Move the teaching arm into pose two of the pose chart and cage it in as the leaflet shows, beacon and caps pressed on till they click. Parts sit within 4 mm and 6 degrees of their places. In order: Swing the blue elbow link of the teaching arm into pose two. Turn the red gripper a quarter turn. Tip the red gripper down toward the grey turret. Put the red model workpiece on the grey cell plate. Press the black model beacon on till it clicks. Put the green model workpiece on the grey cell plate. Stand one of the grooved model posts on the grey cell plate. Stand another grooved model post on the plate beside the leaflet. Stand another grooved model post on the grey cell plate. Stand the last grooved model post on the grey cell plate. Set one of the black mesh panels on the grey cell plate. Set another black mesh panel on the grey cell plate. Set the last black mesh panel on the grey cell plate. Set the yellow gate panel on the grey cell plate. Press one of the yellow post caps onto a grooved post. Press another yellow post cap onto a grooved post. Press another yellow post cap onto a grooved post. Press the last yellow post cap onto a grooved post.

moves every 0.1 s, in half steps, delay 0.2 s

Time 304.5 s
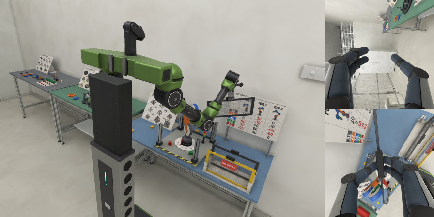C524 R632620600527591530498532405007t500488644i512513646m488513646e574643538 L349662642434507574505600494050t500534646i512467646m488468646e436679544

R414434600518462485500
R410442602514462488500
R407454604508464490500
R404464604503466490500
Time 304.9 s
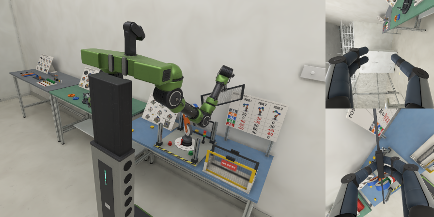C524 R619609617528585545522540411007t500488644i512513646m488513646e571640545 L349662642434507574505600494050t500534646i512467646m488468646e436679544

R400478605498468494500
R396488602492470496500
R392502600486472498500
R389512595482472498500
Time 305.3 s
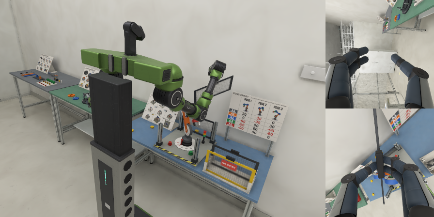C524 R604604634523583550540539417007t500488644i512513646m488513646e566634556 L349662642434507574505600494050t500534646i512467646m488468646e436679544

R384524589478472501500
R382532583476472500500
R380540572473472500500
R378550564471474501500
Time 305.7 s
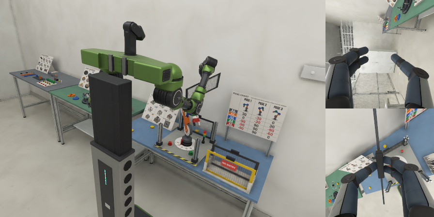C524 R587606650516588544553530421007t500488644i512513646m488513646e557628566 L349662642434507574505600494050t500534646i512467646m488468646e436679544

R379558554468474500500
R379566546466474500500
R379572536464474501500
R379578526464474501500t500527485i500473485m500473485
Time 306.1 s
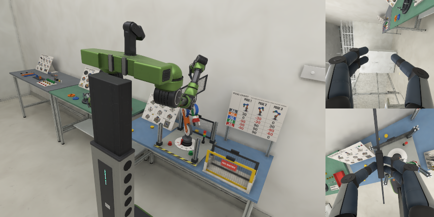C524 R568615660510595530564517425007t500488644i512513646m488513646e547624573 L349662642434507574505600494050t500534646i512467646m488468646e436679544

R384586516464474501500
R390592507466474500500
R402596500468478500500
R419598496474482501500
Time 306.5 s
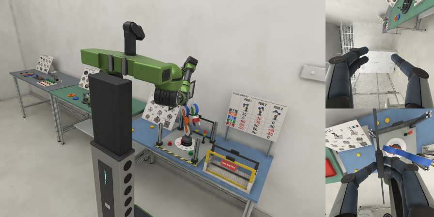C524 R549628665506599512574503433007t500488644i512513646m488513646e537622578 L349662642434507574505600494050t500534646i512467646m488468646e436679544

R444590493481486501500
R467574491488492501500
R483548493493496500500
hold
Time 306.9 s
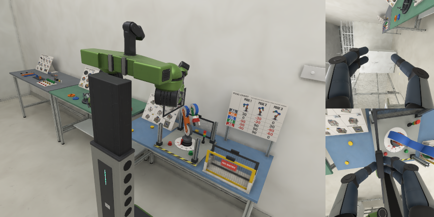C524 R536643665506600498580494441007t500488644i512513646m488513646e531624578 L349662642434507574505600494050t500534646i512467646m488468646e436679544

hold
hold
hold
hold
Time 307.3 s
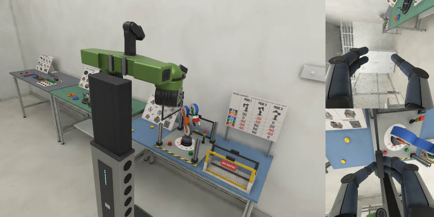C524 R535648664506600496581493442007t500488644i512513646m488513646e530625578 L349662642434507574505600494050t500534646i512467646m488468646e436679544

hold
R502498496
R504498495
R505498494
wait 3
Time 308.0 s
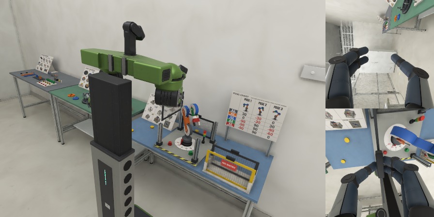C524 R535648664506600496581493442007t500488644i512513646m488513646e531625578 L349662642434507574505600494050t500534646i512467646m488468646e436679544

hold
R498504497501500502500
R496512498
R499518498503498500500
R499520498
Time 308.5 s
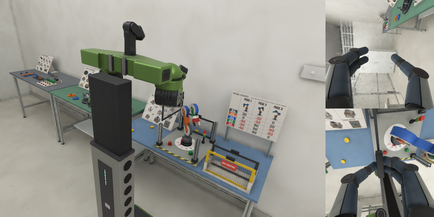C524 R535649664505600496581493442007t500488644i512513646m488513646e531625578 L349662642434507574505600494050t500534646i512467646m488468646e436679544

R500518497
R499516496501500502500
R499514496
R499512496
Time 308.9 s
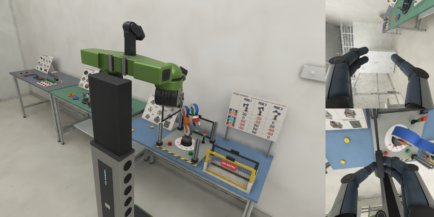C524 R535653665505600497582494442007t500488644i512513646m488513646e530627577 L349662642434507574505600494050t500534646i512467646m488468646e436679544

R500508497
hold
hold
hold
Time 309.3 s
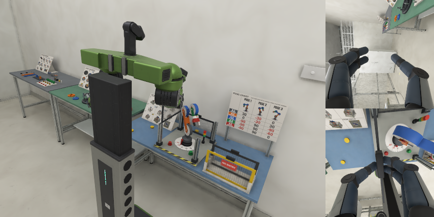C524 R535654665505600497581495442007t500488644i512513646m488513646e530628576 L349662642434507574505600494050t500534646i512467646m488468646e436679544

Rt500526486i500472485m500472485
hold
R501502494
R501520494
R501544494
R500568497
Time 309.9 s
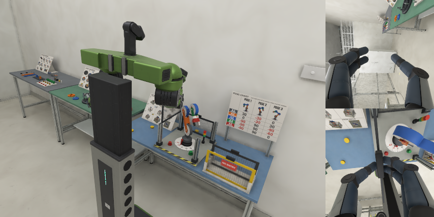C524 R535655664505600497581495442007t500488644i512512646m488512646e530629576 L349662642434507574505600494050t500534646i512467646m488468646e436679544

R500582497
R500590497
R499592496
R499594496
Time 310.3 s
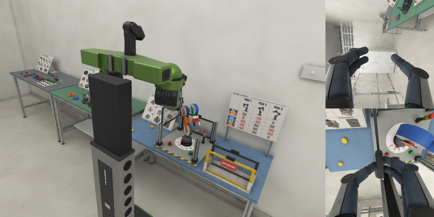C524 R535668665505600497581494442007t500488644i512512646m488512646e530633574 L349662642434507574505600494050t500534646i512467646m488468646e436679544

R499594496
R501594494
R502592496
R502586496
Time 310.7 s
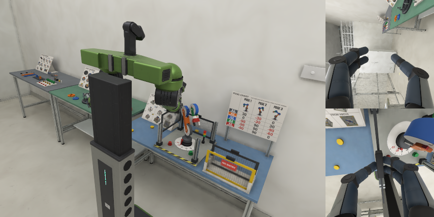C524 R535683665505600497581494442007t500488644i512512646m488512646e529637572 L349662642434507574505600494050t500534646i512467646m488468646e436679544

R500574497
R499556496
R499540496
R499530496
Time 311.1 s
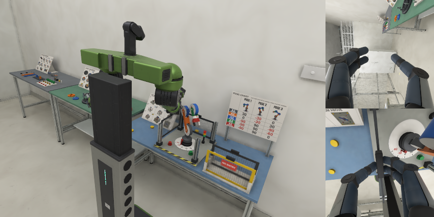C524 R535696665505600497581494442007t500488644i512512646m488512646e529638571 L349662642434507574505600494050t500534646i512467646m488468646e436679544

R500522497
R500514497
hold
hold
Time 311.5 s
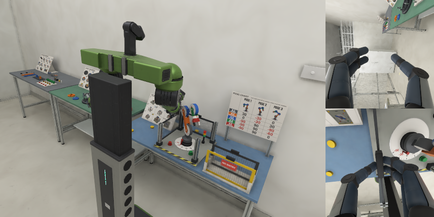C524 R535700664505600497581494442007t500488644i512512646m488512646e529637571 L349662642434507574505600494050t500534646i512467646m488468646e436679544

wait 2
Rt500520491i500478489m500478489
Rt500507497i500492497m500492497
Rt500499500i500501500m500501500
Rt500498500i500502500m500502500
Rt500497500i500503500m500503500
Rt500497500i500503500m500503500
Rt500497500i500503500m500503500
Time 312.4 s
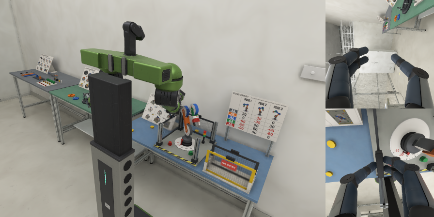C524 R535701664505600497581495442013t500485645i512515646m488515647e529637571 L349662642434507574505600494050t500534646i512467646m488468646e436679544

R500496497t500499500
Rt500498500i500502500m500502500
hold
R499494496t500495501i500504500m500504500
R499476496t500494501i500505500m500505500
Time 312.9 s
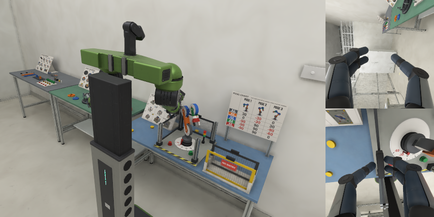C524 R535701665505600497581495442019t500482645i512518646m488518647e529637571 L349662642434507574505600494050t500534646i512467646m488468646e436679544

R498454497
R498422494500502497500m500503500
R498404484499508496500t500501500i500499500m500499500
R501410453501518492500t500501500i500499500m500499500
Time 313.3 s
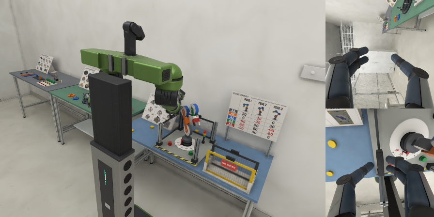C524 R535696665505600497581495442029t500477646i512523647m488522647e529638571 L349662642434507574505600494050t500534646i512467646m488468646e436679544

R505428421504530485500
R509446391506540481500
R511454373505546479500
R511458365505548479500
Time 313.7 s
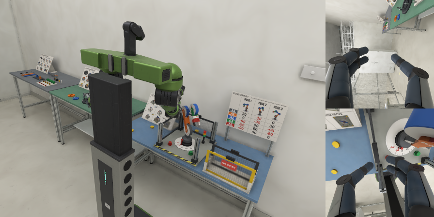C524 R535683658510599498575491434027t500477646i512522646m488522647e527649562 L349662642434507574505600494050t500534646i512467646m488468646e436679544

R511462363505550479500
R511468377505546482500
R511474397504538488500
R508482428501526492500
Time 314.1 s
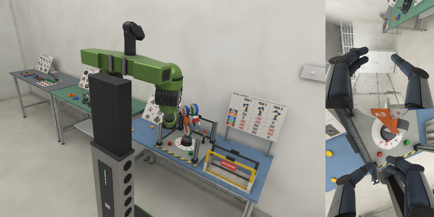C524 R537677638520598498554487417027t500478646i512522646m488522647e522663548 L349662642434507574505600494050t500534646i512467646m488468646e436679544

hold
hold
hold
hold
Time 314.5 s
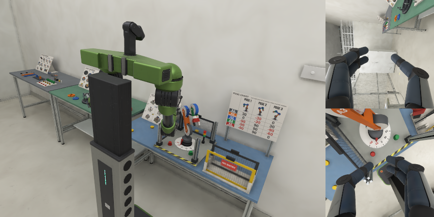C524 R538674627524597496541486410027t500478646i512522646m488522647e521666543 L349662642434507574505600494050t500534646i512467646m488468646e436679544

hold
hold
B500500496
R500498497 B500500485
B500501472
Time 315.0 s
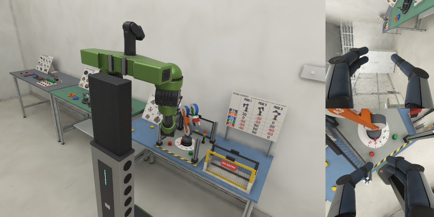C524 R538674626525597496541486410027t500478646i512522646m488522647e521666542 L349662642434507575505600494050t500534646i512467646m488468646e436679544

B500501460
R502498496 B500501449
B501501439
B501501433
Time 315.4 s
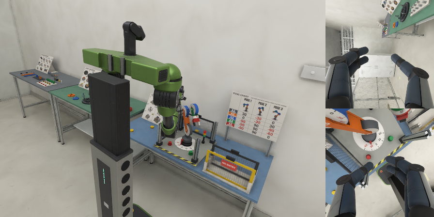C524 R549674618524597493532485406027t500478646i512522646m488522647e524666535 L362662652441507581504600494050t500534646i512467646m488468646e440679546

B501501428
B500501426
B500501427
B500501430
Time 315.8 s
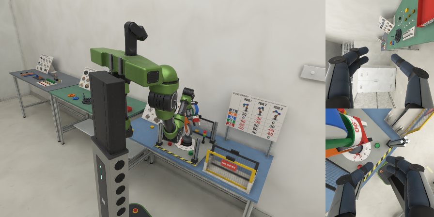C524 R570674597522597488512486402027t500478646i512522646m488522647e528666520 L394662669459507591503600493050t500534646i512467646m488468646e448679549

B501502435
B501501443
B500501452
B500501464
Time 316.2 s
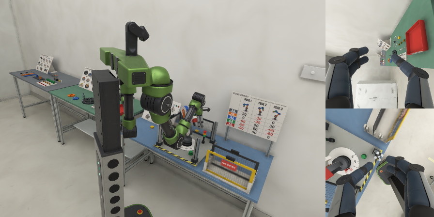C524 R585674572519597484491486401027t500478646i512522646m488522647e529666507 L428662679479507597501600493050t500534646i512467646m488468646e456679551

B500501477
B500500490
hold
hold
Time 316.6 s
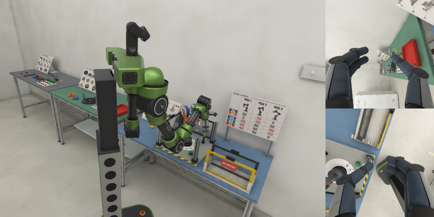C524 R590674560517597482482486403027t500478646i512522646m488522647e528666501 L444662682488507599501600493050t500534646i512467646m488468646e459679551

hold
hold
hold
R521508495501506496500
R547518493500512494500
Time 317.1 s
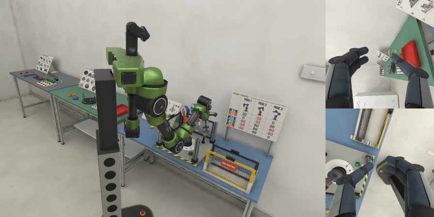C524 R590674560518597482482486403027t500478646i512522646m488522647e528666501 L444662682489507599501600493050t500534646i512467646m488468646e459679551

R580530490500520489500
R604540488501526485500
R618546485502530484500
R624550485502532482500
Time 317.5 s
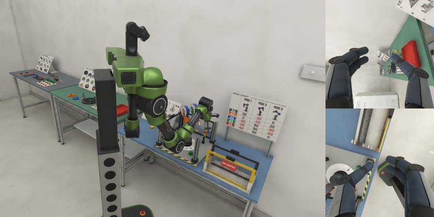C524 R598677559520596481474486404027t500478646i512522646m488522647e531665501 L444662682489507599501600493050t500534646i512467646m488468646e459679551

R625550483503530480500
R625552483504530478500
R626552481504528476500
R621552482504526476500
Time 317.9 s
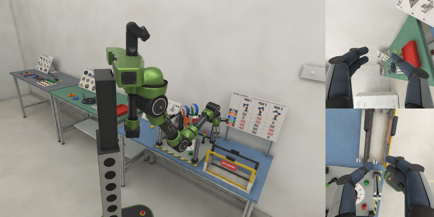C524 R618685557524594478457490410027t500478646i512522646m488522647e537662502 L444662682489507599501600493050t500534646i512467646m488468646e459679551

R604544482506522479500
R581536487504516482500
R553522489
R525510494503504492500
